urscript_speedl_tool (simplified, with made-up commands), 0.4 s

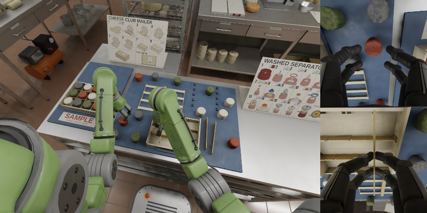R 16 633 324, 2 99 16, -98 -1 19, 0, tips 18 -5 146, 18 8 146, -18 7 146, -18 -5 145. L -200 640 381, 0 100 0, -95 0 30, 46, tips 18 31 147, 18 -31 147, -18 -31 147, -18 31 146. Base. Head 12 56. Camera 744, 0 83 56, 100 0 0

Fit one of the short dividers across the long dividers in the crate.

right: speedl(in_tool([0.003, 0.001, 0.012, 0.06, -0.06, -0.01]), a=5)
right: rq_move(255)
right: set_thumb([0.000, 0.000, 0.000])
right: set_index([0.000, 0.000, 0.000])
right: set_middle([0.000, 0.000, 0.000])
right: set_ring([0.000, 0.000, 0.000])
left: speedl(in_tool([-0.001, 0.000, 0.001, -0.01, 0.01, 0.00]), a=5)
left: rq_move(162)
left: set_thumb([0.000, 0.000, 0.000])
left: set_index([0.000, 0.000, 0.000])
left: set_middle([0.000, 0.000, 0.000])
left: set_ring([0.000, 0.000, 0.000])
set_base([0.000, 0.000, 0.000])
set_head([0.00, 0.00])
